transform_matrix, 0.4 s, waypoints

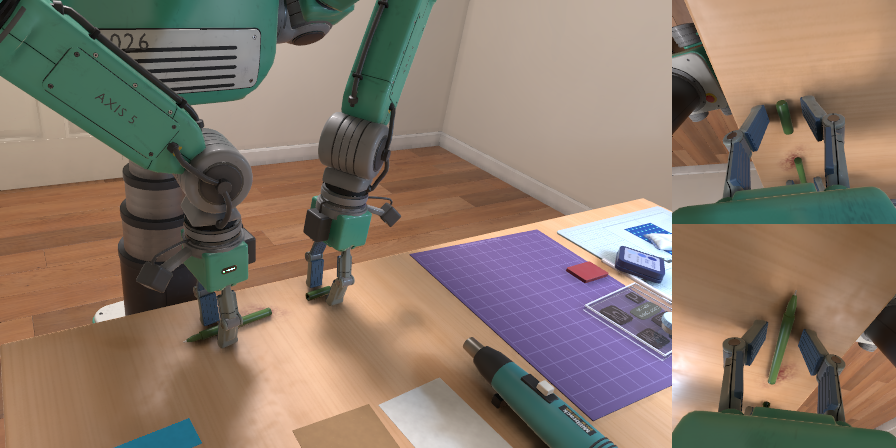R 434 -95 764, 0 5 -100, -100 1 0, 37. L 435 74 765, 0 -10 -100, 100 -1 0, 38. Camera 916 -345 1213, -66 58 -47, 61 78 11
right matrix: -0.012 -1.000 0.001 0.434 -0.999 0.012 0.048 -0.095 -0.048 -0.001 -0.999 0.764; gripper: 0.037
left matrix: 0.012 1.000 -0.001 0.435 0.995 -0.012 -0.095 0.074 -0.095 0.000 -0.995 0.765; gripper: 0.038

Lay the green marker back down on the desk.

right matrix: -0.013 -1.000 -0.001 0.433 -0.999 0.012 0.048 -0.104 -0.048 0.002 -0.999 0.820; gripper: 0.056
left matrix: 0.012 1.000 0.005 0.436 0.995 -0.011 -0.097 0.083 -0.097 0.006 -0.995 0.822; gripper: 0.055
